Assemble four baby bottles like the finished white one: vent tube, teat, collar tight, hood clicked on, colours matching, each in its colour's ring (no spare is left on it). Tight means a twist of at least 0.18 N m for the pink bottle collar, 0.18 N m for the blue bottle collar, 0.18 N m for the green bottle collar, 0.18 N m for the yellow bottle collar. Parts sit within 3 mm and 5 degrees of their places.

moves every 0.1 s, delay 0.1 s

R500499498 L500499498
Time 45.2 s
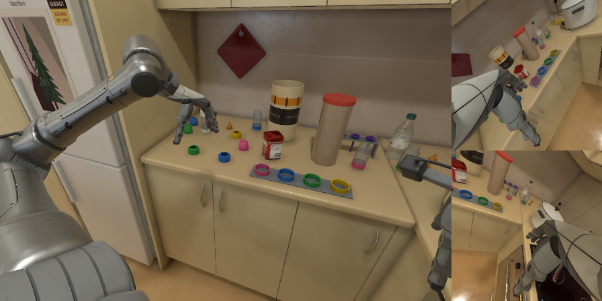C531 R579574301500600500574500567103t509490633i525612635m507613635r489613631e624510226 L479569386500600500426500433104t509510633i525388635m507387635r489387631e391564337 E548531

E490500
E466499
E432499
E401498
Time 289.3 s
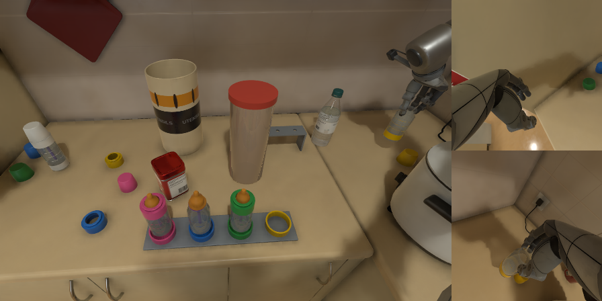C543 R641593399500600502595499532034t514524634i526574636m507575635r489546561e626517306 L352566310500600500600500497046t513481634i526419635m507419635r489456571e354506225 E487542

R455491468498503501500t501521495
R455492468498503501500t501521495i499488497
R454493469499503501500t501521495
R454494468499503500500t501521495
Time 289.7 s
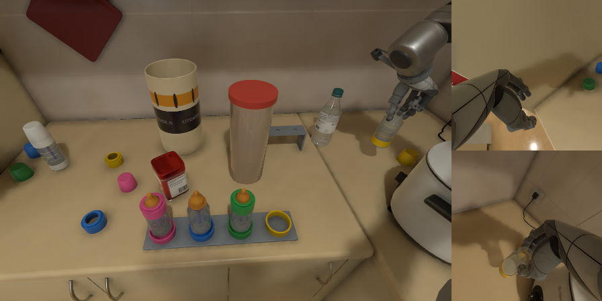C543 R622589385500600502596499528034t514524634i527574636m507575635r489547560e628513299 L352566310500600500600500497046t513481634i526419635m507419635r489456571e354506225 E487542

R455494468498503500500t501521495e495491501
R455495468498503501500t501521495e493490504
R454496468498503501500t501521495
R454497468498503501500t501521495
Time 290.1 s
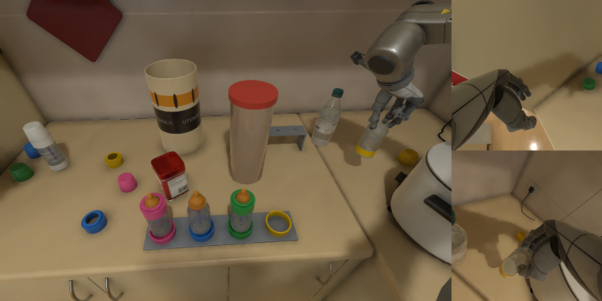C543 R602588372500600502597499524034t514524634i527574636m507575635r489547560e627510299 L352566310500600500600500497046t513481634i526419635m507419635r489456571e355506225 E487542

R454498468498503501500t501521495
R455498468499503501500t501521495
R455498468499503500500t501521495e480488517
R455499468499503500500t501521495e475487520
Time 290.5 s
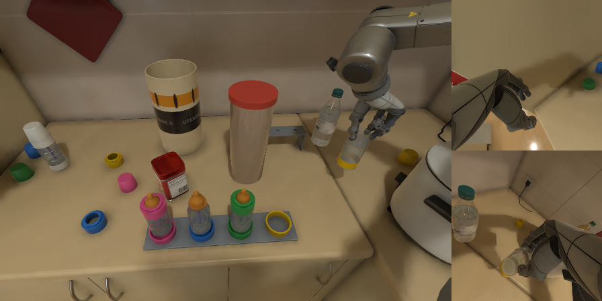C543 R583587358500600502598499519034t514524634i527574636m507575635r489547560e621506304 L352566310500600500600500497046t513481634i526419635m507419635r489456571e354506225 E487542

R454500468498504501500t501521495e473489522
R454501468498503501500t501521495e470490524
R455501468499503501500t501521495e466492525
R455503467499503501500t501521495e463491525
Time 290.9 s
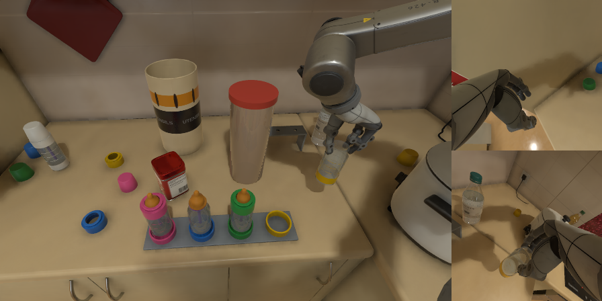C543 R563587345500600502599499514034t514524634i527574636m507575635r489547560e609501313 L352566310500600500600500497046t513481634i526419635m507419635r489456571e355506225 E487542

R455505467499503501500t501521495
R456507468499504500500t501521495
R457509469498504501500t501521495
R462512473498503501500t501521495e455501523
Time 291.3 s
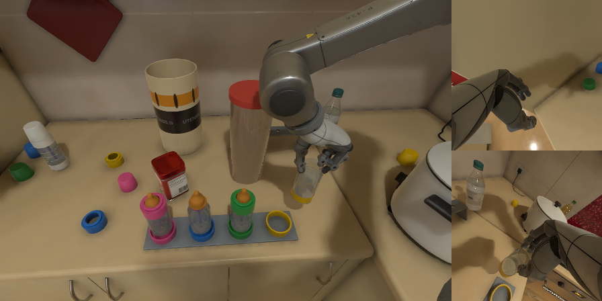C543 R544590331501600501600499509034t514524634i527574636m507575635r489547560e590499325 L352566310500600500600500497046t513481634i526419635m507419635r489456571e355506225 E487542

R470514478499503501500t501521495e459504519
R480515485499503501500t501521495e472509515
R490515491t501521495e483509510
R497512496t501521495
